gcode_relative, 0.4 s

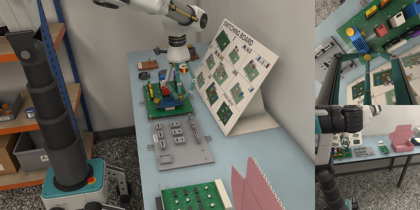R 535 -146 51, 0 0 -100, 88 47 0, 20, tips 0 -16 199, 13 8 199, -15 9 199. Base. Camera 388 -1090 616, 5 84 -53, 99 -12 -9

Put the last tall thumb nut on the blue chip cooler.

G91 G1 X0.2 Y-0.3 Z-1.2 A0.0 B0.0 C-2.5 S4.6
M100 (index) -1.0 -0.2 -0.6
M100 (middle) 0.3 -1.1 -0.6
